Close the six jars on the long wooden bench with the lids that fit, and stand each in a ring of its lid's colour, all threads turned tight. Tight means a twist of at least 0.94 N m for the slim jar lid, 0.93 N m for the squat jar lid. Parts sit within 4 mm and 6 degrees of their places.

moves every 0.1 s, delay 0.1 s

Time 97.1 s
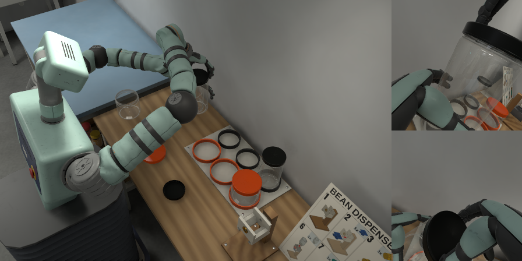C548 R500713508499600497597502523077t510492604i516582605m503582606e487677430 L500740508518532407402501481081t513521598i518398596m503404602e396729559

Lt500498501i500505504
hold
Li500502502
Rt504545499i500462497 L499498500t500499500
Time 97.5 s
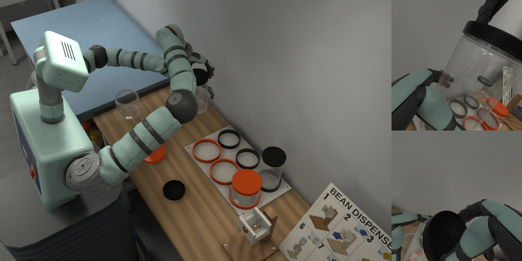C548 R500713508499600497597502523077t510492604i516582605m503582606e487677430 L500740508518532407402501481081t513519599i518402599m504403601e396729559

L498496507
L496492516501500500500
L492487529505500501500
R499497499 L486483538511500501500
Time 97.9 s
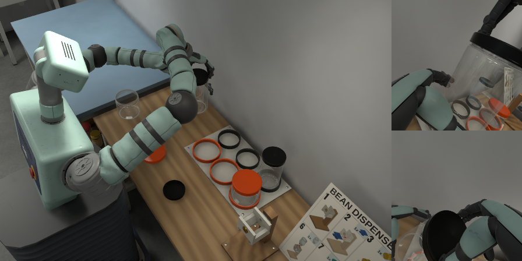C548 R500713508499600497597502523077t510492604i518582605m503582606e487677430 L499738513518533407402501481081t513518599i518403600m504403601e395729560

R499493499 L468484528518502497500
R500491497500502500500 L450488512522503494500
R508495491500506501500t505545500 L442492501520504491500
R517501485500509501500 L440495494517507490500
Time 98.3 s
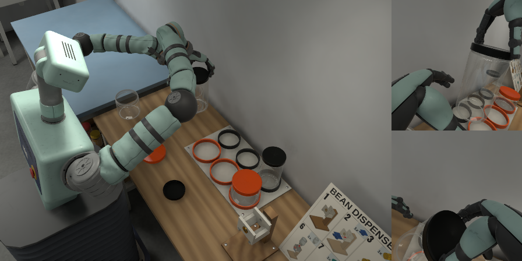C548 R501711508499600497598502520077t510492604i518582605m503582606e487676430 L483734524520556419402512484081t513518599i518403600m504403601e381719566

R523507481499509501500 L443500485515510489500
R526510480499508501500 L449505475514513487500
R527512480500507500500 L462512462513515487500
R526511480500506500500 L476518451512517488500
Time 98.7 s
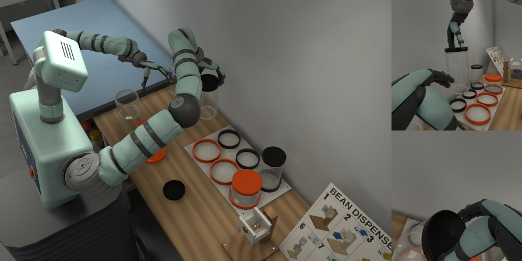C548 R511715500496600496600504507077t512492604i518582605m503582606e489677426 L459736517520570431405531504081t513518599i518403600m504403601e359716568

R525511480499505500500e511514490 L490521445511518491500
R525512480499505500500 L501522444510516493500
R526512480500506500500 L510522444510514494500
R525511480500506500500 L514522444509513495500
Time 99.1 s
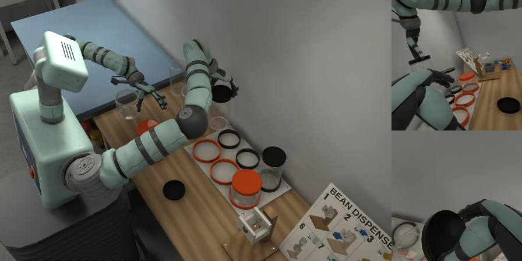C548 R522721492496600496600504499077t512492604i518582605m503582606e494682420 L456746495515578439414541532081t513518599i518403600m504403601e366723567

R524511480499506500500 L517522445509512496500
R525511480499506499500 L519522446509512497500
R524511481500505499500 L519522447509512498500
R524511481500505500500 L520522447510512498500
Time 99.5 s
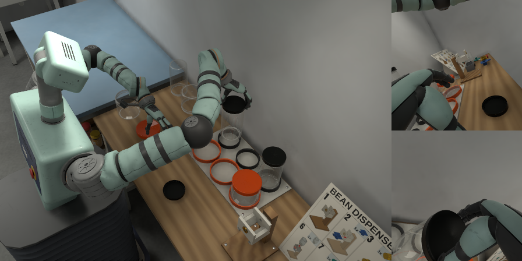C548 R534727484496600495599504490077t512492604i518582605m503582606e497686415 L464757472508585449425539553081t513518599i518403600m504403601e390730561

R524512481500506500500 L520522446513512498500
R524513481499507499500 L519523446515513498500
R522515482499508499500 L519523448519515498500
R519517485499509499500 L517522453523517498500
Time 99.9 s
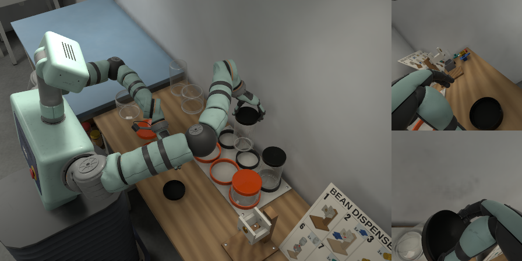C548 R545733476495600495598504480077t512492604i518582605m503582606e500690411 L473768449501594466439527574081t513518599i518403600m504403601e415733545

R511520491499507499500 L510518469524515498500
R502521497500504499500 L503514485521511498500
R497516500 L499512495513506498500
R497509501 L498511499
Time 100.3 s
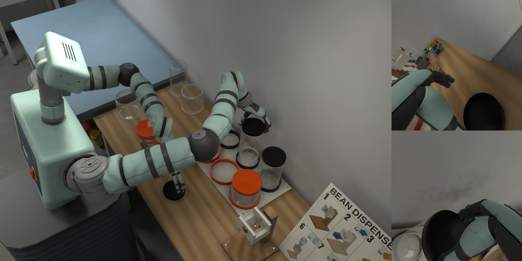C548 R550743473495600494596503471077t512492604i518582605m503582606e501695412 L478777438500600498456501590081t513518599i518403600m504403601e432725525

L499507501
L499501500500500500500
R498498500
hold
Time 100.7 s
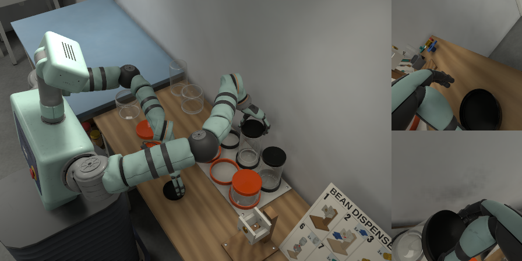C548 R550745473496600495596503471077t512492604i518582605m503582606e501696411 L478780439500600500456500590081t513518599i518403600m504403601e433726523

L498499500
R498498500
hold
R497498501
Rt504544500
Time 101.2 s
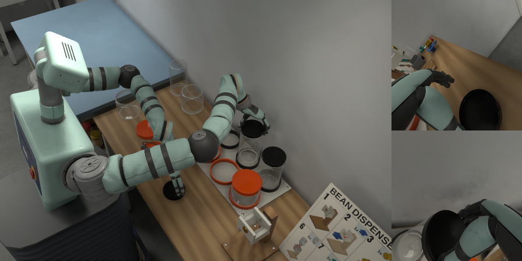C548 R550745473496600495596503471077t512492604i518582605m503582606e501697411 L478780439500600500456500590081t513518599i518403600m504403601e433726523

hold
hold
hold
hold
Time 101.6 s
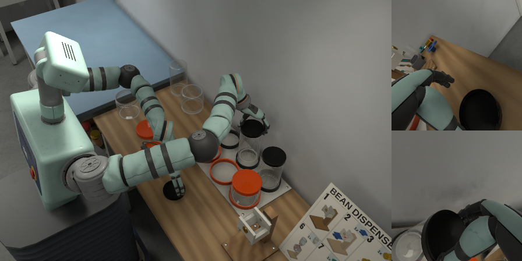C548 R549745473496600495596503471077t513492604i517582605m503582606e501696412 L478780439500600500456500590081t513518599i518403600m504403601e433726523

R499501498 L499504501
R500504497500500501500 L499512501
R499506498 L498520500
R498507500 L498525501
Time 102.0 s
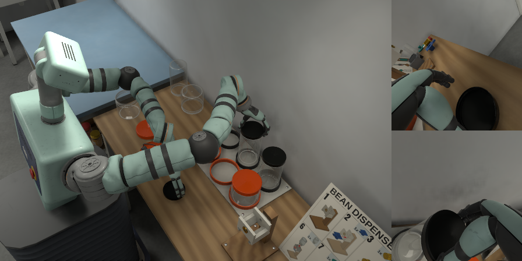C548 R550746472495600495596504471077t513492604i517582605m503582606e501697411 L478784439500600500456500590081t513518599i518403600m504403601e432728523

R498507500 L499520501
R498507500t501544500 L499512500
R498506500 L498505500
R498504500
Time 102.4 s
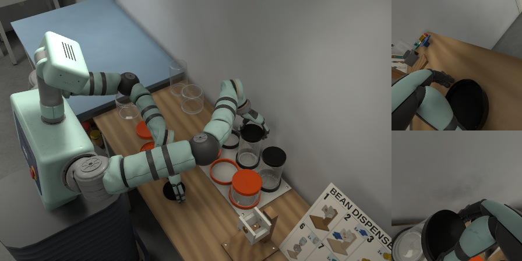C548 R550751472495600495596504471077t513492604i517582605m503582606e502699411 L478792439500600500456500590081t513518599i518403600m504403601e431734521

R499501500
hold
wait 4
L498499501
hold
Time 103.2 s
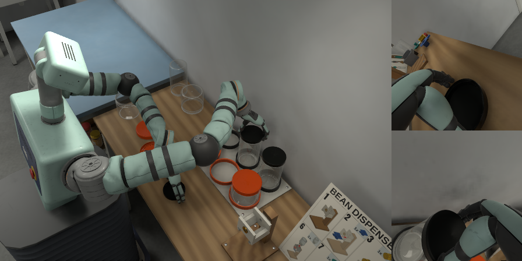C548 R550752472495600495596504471077t512492604i517582605m503582606e502700411 L478792439500600500456500590081t513518599i518403600m504403601e431734521

hold
hold
R498499500t500522503i499480501m500496500 Lt500496503i500507504m500505503
Rt499500500i500499500m500499500
Rt500499500i500501500m500501500 Li500508504m500505503
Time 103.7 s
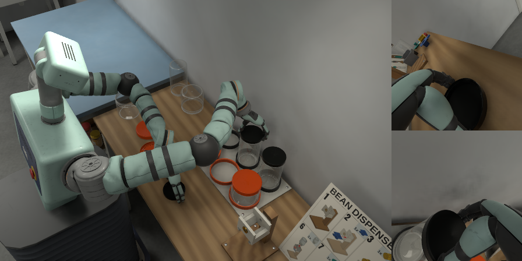C548 R550752472495600495596504471078t512491604i517583605m503582606e502700411 L477792439500600500456500590081t513516600i518406602m504405602e431734522

R498498500t500499500i500502500m500502500 Lt500494502i500507502m500506502
Ri500502500m500503500 Lt500493503i500506502m500506502
Rt500499499i500502500m500503500 Li500503501m500506502
Rt500492496i500509496m500510497 Lt500501499
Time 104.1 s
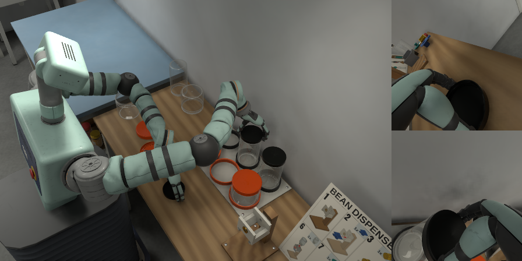C548 R550752472495600495596504471081t512489603i518586605m503585606e502700411 L477792439500600500456500590081t513511603i518413605m504408604e431734522

Rt500490495i500510495m500512496 Lm500505500
Rt500493496i500507496 Li500501500m500506500
Rt500499499i500505497m501505498 Lt500501500
Ri500504497 Lt500502500
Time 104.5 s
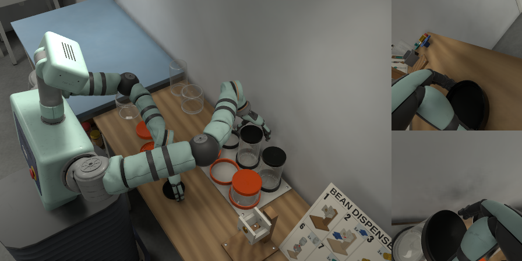C548 R550752472495600495596504471081t512481599i517593603m503596602e502700411 L477792439500600500456500590081t513512602i518414605m504411604e431734522

Lm500507501
Rm500500499 Lm500507501
Lm500507501
Lm500507501
hold
